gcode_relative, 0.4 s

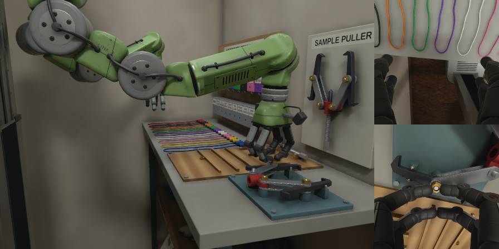R 548 -248 43, -2 7 -100, -98 -22 0, 8, tips 18 -12 130, 18 12 130, -18 7 128, -18 -7 128. L 393 355 119, 0 0 -100, 0 -100 0, 126, tips 18 74 147, 18 -74 147, -18 -74 147, -18 74 147. Base. Camera 153 -828 259, 30 94 -18, 95 -31 -1

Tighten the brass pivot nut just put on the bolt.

T1 G91 G1 X14.1 Y-4.5 Z-0.7 A-0.2 B0.0 C-49.1 S0.3
T1 M100 (thumb) 0.0 2.3 -1.6
T1 M100 (index) 0.0 -2.5 -1.5
T1 M100 (middle) 0.0 -2.8 -1.7
T1 M100 (ring) 0.0 2.4 -1.3
